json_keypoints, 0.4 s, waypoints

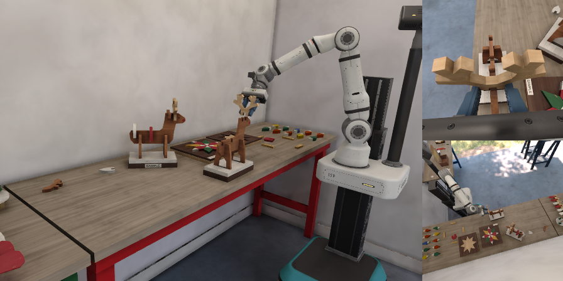R 383 -389 256, 67 4 -74, 6 -100 0, 37. Base. Camera 1565 370 490, -75 -61 -26, -64 77 5
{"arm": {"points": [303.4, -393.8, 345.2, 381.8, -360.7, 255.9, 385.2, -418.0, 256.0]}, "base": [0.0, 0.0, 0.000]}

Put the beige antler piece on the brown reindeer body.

{"arm": {"points": [304.1, -393.4, 329.9, 383.3, -378.6, 240.5, 384.5, -399.6, 240.5]}, "base": [-0.1, 0.0, 0.000]}
